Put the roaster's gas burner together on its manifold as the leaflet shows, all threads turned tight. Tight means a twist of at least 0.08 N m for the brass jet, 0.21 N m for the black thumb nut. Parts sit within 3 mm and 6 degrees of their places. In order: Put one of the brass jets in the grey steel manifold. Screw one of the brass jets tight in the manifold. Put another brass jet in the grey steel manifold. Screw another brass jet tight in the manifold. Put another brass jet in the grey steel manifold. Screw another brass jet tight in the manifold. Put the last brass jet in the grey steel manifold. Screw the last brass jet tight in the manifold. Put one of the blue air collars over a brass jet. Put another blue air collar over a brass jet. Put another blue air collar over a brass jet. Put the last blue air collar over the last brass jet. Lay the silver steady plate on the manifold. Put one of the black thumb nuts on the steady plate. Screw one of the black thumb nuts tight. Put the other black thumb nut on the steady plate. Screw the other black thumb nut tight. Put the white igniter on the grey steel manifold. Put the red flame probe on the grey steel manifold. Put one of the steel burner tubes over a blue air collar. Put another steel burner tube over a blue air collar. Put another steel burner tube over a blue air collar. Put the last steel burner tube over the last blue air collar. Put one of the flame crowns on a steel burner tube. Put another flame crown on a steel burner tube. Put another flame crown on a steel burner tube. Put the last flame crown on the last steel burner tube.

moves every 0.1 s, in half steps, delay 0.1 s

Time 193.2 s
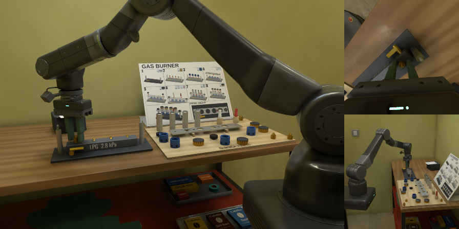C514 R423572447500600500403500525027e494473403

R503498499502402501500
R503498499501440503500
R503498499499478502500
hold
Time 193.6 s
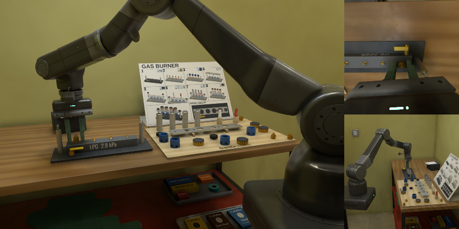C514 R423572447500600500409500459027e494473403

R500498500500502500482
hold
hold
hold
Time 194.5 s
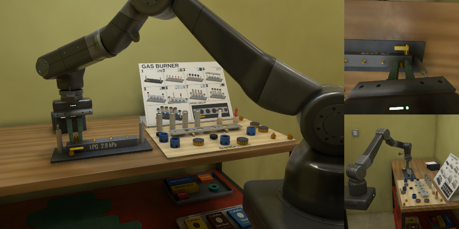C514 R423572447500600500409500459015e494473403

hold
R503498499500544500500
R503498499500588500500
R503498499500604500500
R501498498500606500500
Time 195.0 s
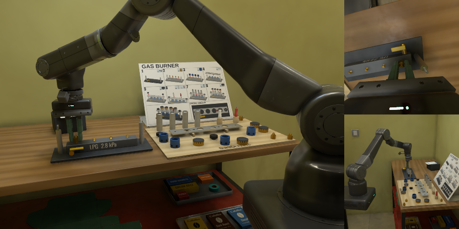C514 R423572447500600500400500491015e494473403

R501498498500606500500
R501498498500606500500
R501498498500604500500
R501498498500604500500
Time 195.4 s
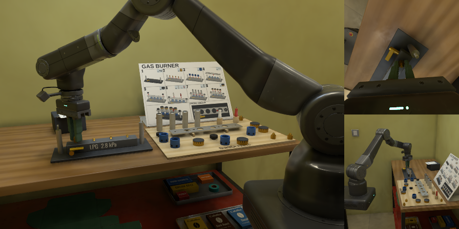C514 R423572447500600500424500565015e494473403

R501498498500606500500
R501498498500606500500
R501498498500606500500
R501498498500606500500
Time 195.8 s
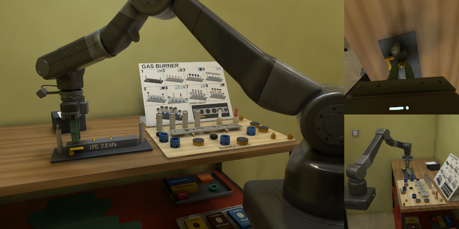C514 R423572447500600500494500600015e494473403

R501498498500606500500
R501498498500606500500
R501498498500604500500
R502498501500604500500
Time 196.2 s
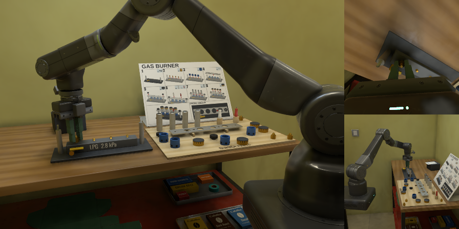C514 R423573447500600500568500573015e494473403

R502498501500606500500
R503498499500606500500
R503498499500606500500
R503498499500606500500
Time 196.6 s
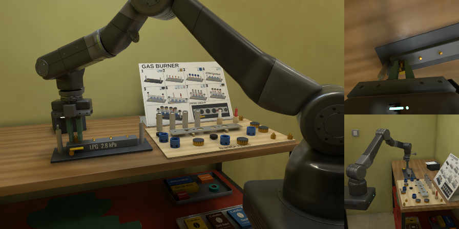C514 R423573447500600500600500502015e494473403

R503498499500606500500
R503498499500606500500
R503498499500606500500
R503498499500604500500
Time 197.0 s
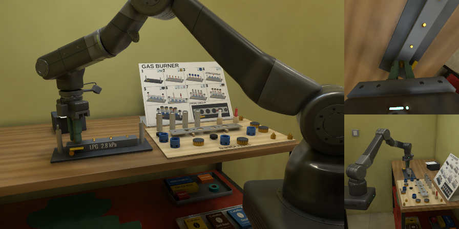C514 R423573447500600500570500429015e494473403

R503498499500604500500
R503498499500598500512
R503498499500562500500
R503498499500522500500
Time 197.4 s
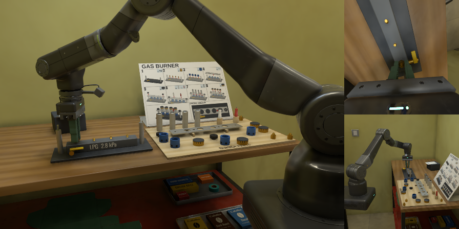C514 R423573447500600500500500400015e494473403

hold
hold
hold
R501498498500492500500
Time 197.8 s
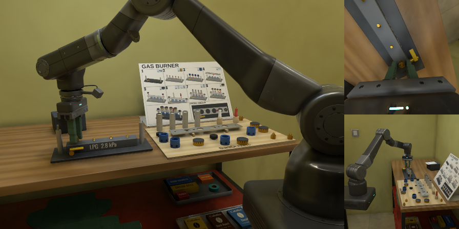C514 R423573447500600500490500400027e494473403

R501498498500454500500
R501498498500416500500
R503498499500398500500
R503498499500394500500
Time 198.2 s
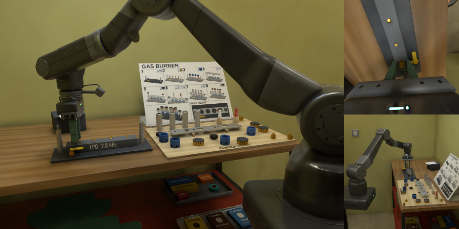C514 R423573447500600500523500403027e494473403

R503498499500394500500
R501498498500396500500
R501498498500396500500
R501498498500394500500
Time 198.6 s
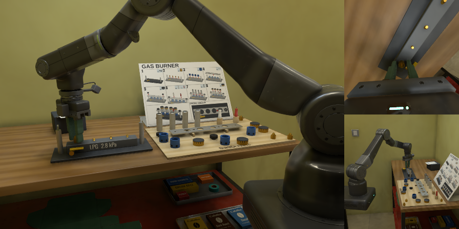C514 R423573447500600500586500449027e494473403

R503498499500394500500
R503498499500394500500
R503498499500394500500
R501498498500394500500
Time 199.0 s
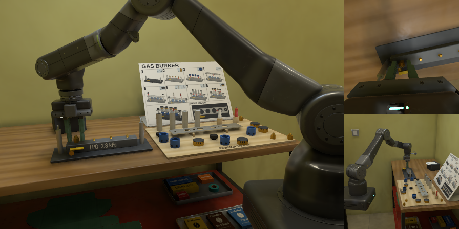C514 R423573447500600500596500527027e494473403

R501498498500396500500
R501498498500396500500
R503498499500394500500
R503498499500394500500
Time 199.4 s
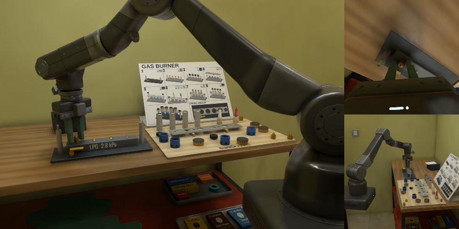C514 R423573447500600500547500588027e494473403

R503498499500394500500
R501498498500394500500
R501498498500394500500
R503498499500396500500
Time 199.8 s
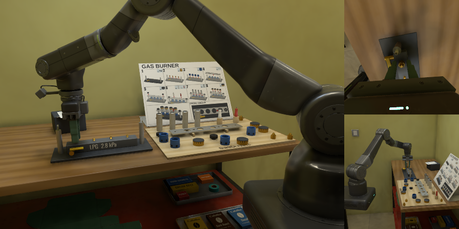C514 R423572447500600500459500591027e494473403

R503498499500396500500
R503498499500394500500
R501500498500394500500
R501500498500394500500
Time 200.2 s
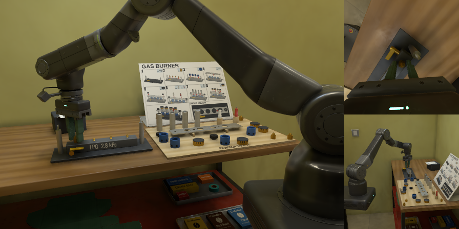C514 R423572447500600500410500543027e494473403

R501498498500394500500
R503496499500402500500
R503498499500440500500
R503498499499480502500
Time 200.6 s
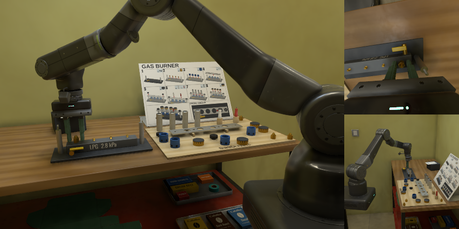C514 R423572447501600500408501462027e494473403

hold
R502498501500500500482
hold
R501498498
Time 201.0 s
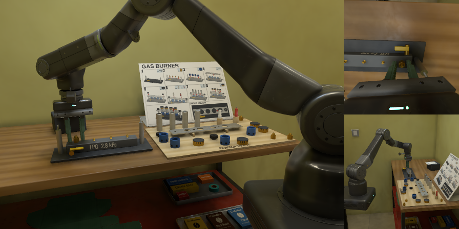C514 R423573447500600500409500458027e494473403

hold
hold
hold
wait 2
R503498499502546501500
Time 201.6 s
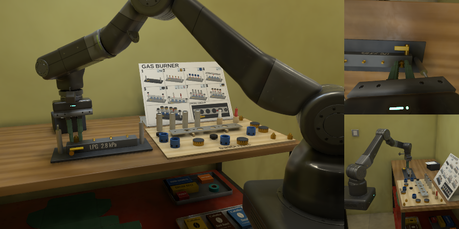C514 R423573447500600500409500458015e494473403

R503498499502590501500
R501498498500604500500
R501498498500604500500
R501498498500606500500
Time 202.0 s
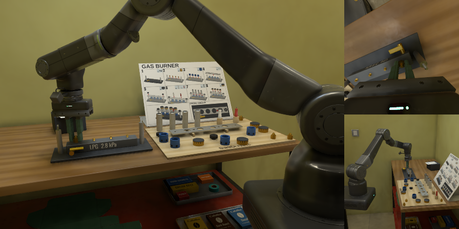C514 R423573447500600500401500511015e494473403

R501498498500606500500
R501498498500606500500
R501498498500606500500
R501498498500604500500
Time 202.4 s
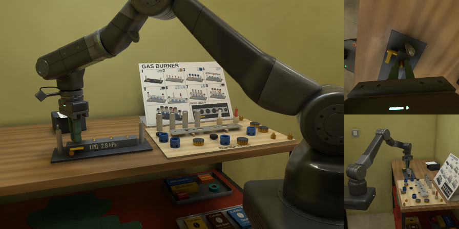C514 R423573447500600500439500579015e494473403

R501498498500604500500
R501498498500606500500
R501498498500606500500
R501498498500606500500
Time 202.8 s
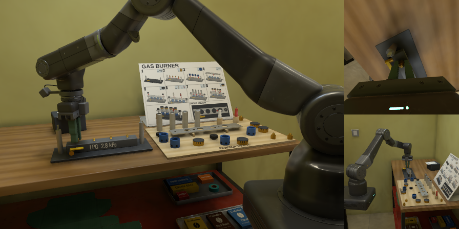C514 R423573447500600500515500599015e494473403

R501498498500606500500
R501498498500606500500
R503498499500604500500
R503498499500604500500
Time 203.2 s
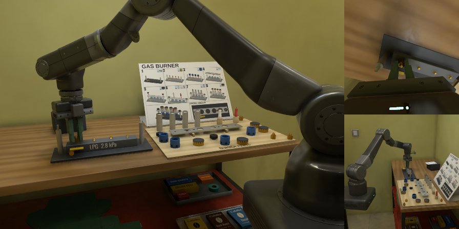C514 R423573447500600500582500558015e494473403

R503498499500606500500
R503498499500606500500
R503498499500606500500
R503498499500606500500
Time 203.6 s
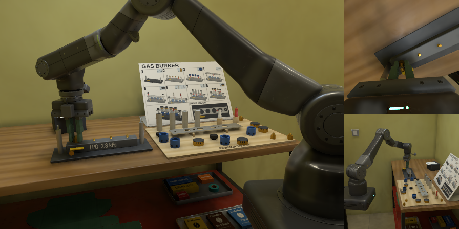C514 R423573447500600500598500482015e494473403

R503498499500606500500
R503498499500606500500
R503498499500606500500
R503498499500606500500
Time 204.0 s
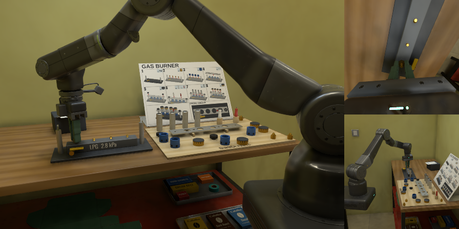C514 R423573447500600500555500416015e494473403

R503498499500598500512
R503498499500560500500
R503498499500520500500
hold
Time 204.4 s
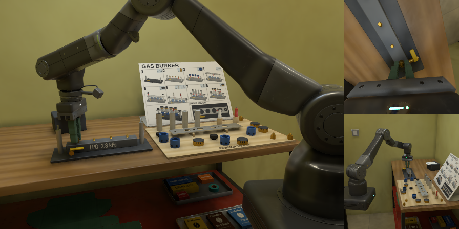C514 R423573447500600500492500400015e494473403

hold
hold
R501498498500494500500
R501498498500458500500
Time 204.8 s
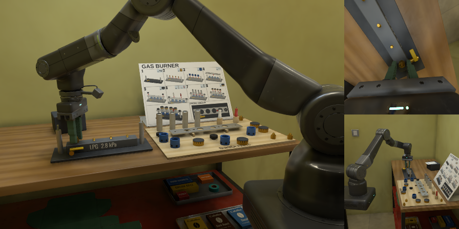C514 R423573447500600500491500400027e494473403

R501498498500420500500
R503498499500404500500
R503498499500400500500
R503498499500400500500
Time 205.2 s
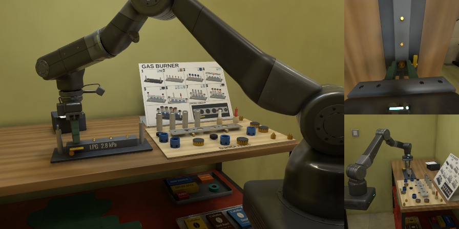C514 R423573447500600500556500417027e494473403

R501498498500400500500
R501498498500400500500
R501498498500400500500
R503498499500400500500
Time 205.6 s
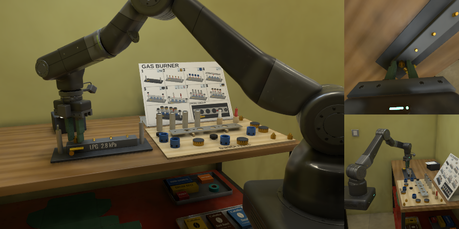C514 R423573447500600500595500470027e494473403

R503498499500400500500
R503498499500400500500
R501498498500402500500
R501498498500402500500
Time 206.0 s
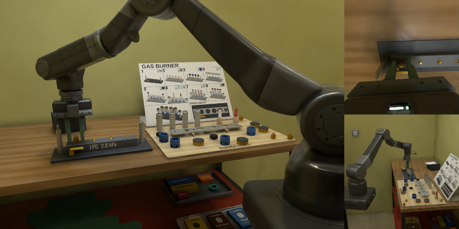C514 R423573447500600500590500544027e494473403

R501498498500400500500
R503498499500400500500
R503498499500400500500
R503498499500400500500
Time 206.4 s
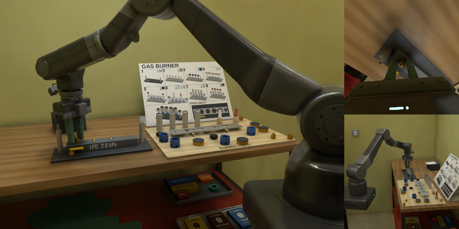C514 R423573447500600500535500594027e494473403

R501498498500400500500
R501498498500400500500
R503500499500400500500
R503500499500402500500
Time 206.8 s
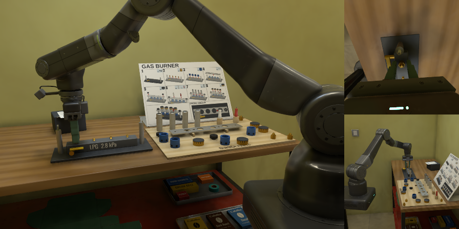C514 R423573447500600500460500592027e494473403

R503498499500408500500
R501498498500442500500
hold
hold
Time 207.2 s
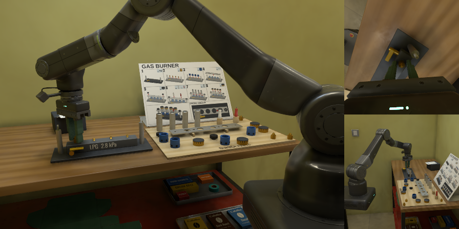C514 R423573447500600500419500558027e494473403

R503498499502500501482
hold
R503496499500500500500
hold
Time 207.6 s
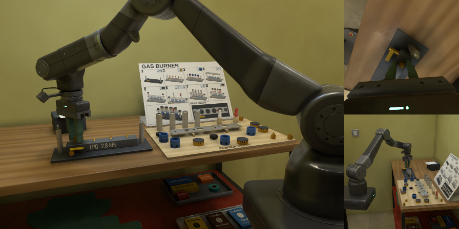C514 R423573447500600500419500558015e494473403

hold
R501498498
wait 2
R503498499500542500500
R503498499500582500500
R503498499500596500500
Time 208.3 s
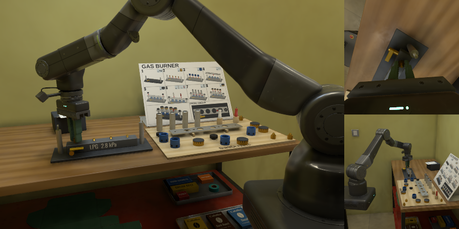C514 R423573447500600500427500568015e494473403

R501498498500596500500
R501498498500598500500
R501498498500598500500
R503498499500596500500
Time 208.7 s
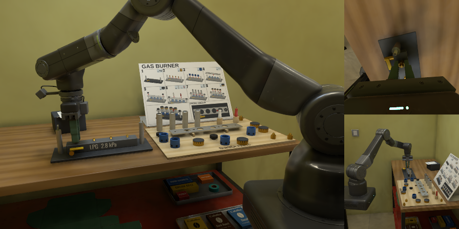C514 R423573447500600500491500600015e494473403

R503498499500596500500
R503498499500598500500
R503498499500598500500
R501498498500598500500
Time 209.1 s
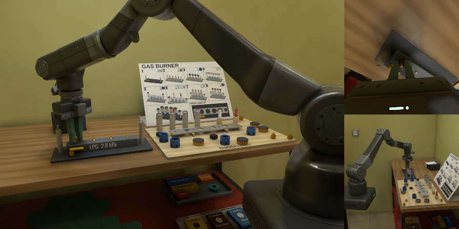C514 R423573447500600500561500579015e494473403

R501498498500598500500
R503498499502596501500
R503498499502596501500
R503498499500598500500
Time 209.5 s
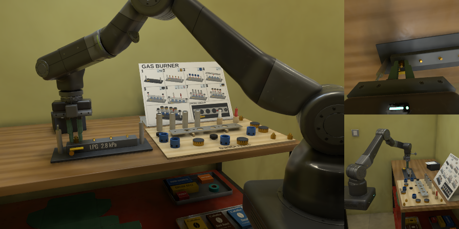C514 R423573447500600500599500517015e494473403

R503498499500598500500
R503498499500598500500
R503498499500592500500
R503498499500570500500
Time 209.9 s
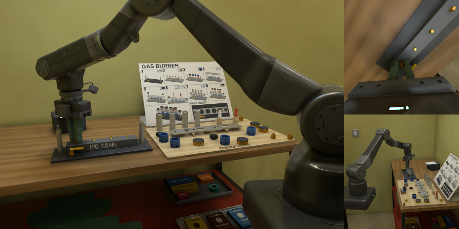C514 R423573447500600500584500446015e494473403

R503498499500548500500
R503498499500538500500
R503498499500536500500
R503498499500536500500
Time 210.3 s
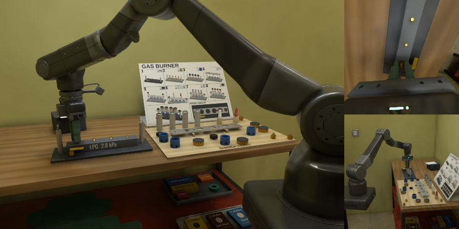C514 R423573447500600500554500416015e494473403

R501498498500534500500
R501498498500522500500
hold
hold
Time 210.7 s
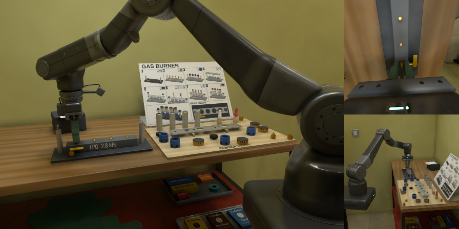C514 R423573447500600500535500406016e494473403

R501498498500502500510
hold
hold
hold
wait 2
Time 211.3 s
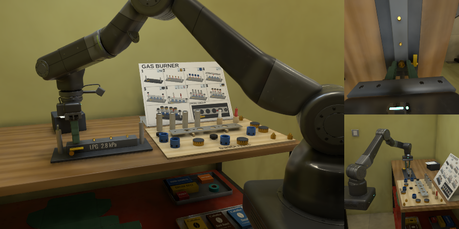C514 R423573447500600500534500406026e494473403

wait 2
R504478500
R510458499502498501500
R525450497502494501500
R544454497500488500500
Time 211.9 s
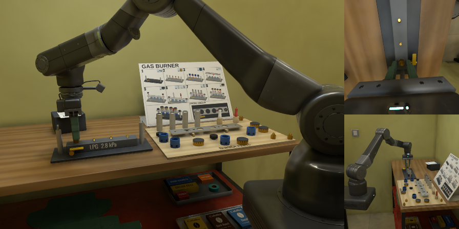C514 R424569447500600500534500406026e496471403

R568466498500482500500
R588478496500478500500
R600490495500474500500
R605498495500474500503
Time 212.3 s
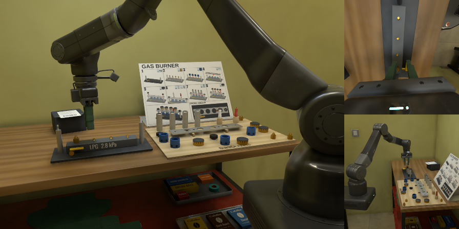C514 R437561447500600500546501411026e506459401

R606502497500474500500
R605500498501472498500
R607500504501472498500
R606502508498472499500
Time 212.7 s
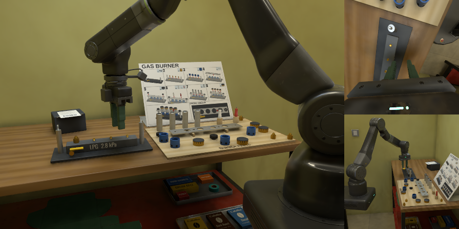C514 R460562446499600501564501423029e520448399

R607502511498472499500
R606500513501472498500
R605500514501472498500
R604500516500472500500
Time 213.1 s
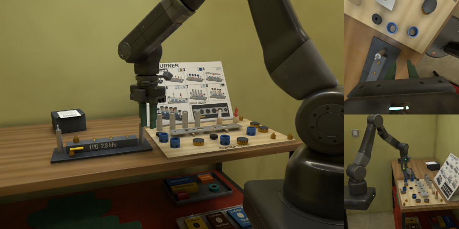C514 R484562449499600500579501438029e532441400

R603502520500474500500
R603502520501474498500
R603500520501472498500
R604500523501472498500
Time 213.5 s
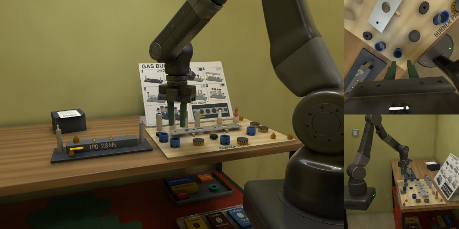C514 R509563453499600500591501459029e546436401

R604500526501472498500
R603500525501472498500
R603500525500472500500
R603502525498474499500
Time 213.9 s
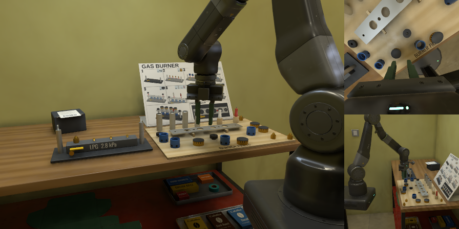C514 R529563458499600501597501477029e553434402

R603500525501474498500
R602500527501472498500
R604500526501472498500
R604502526501472498500
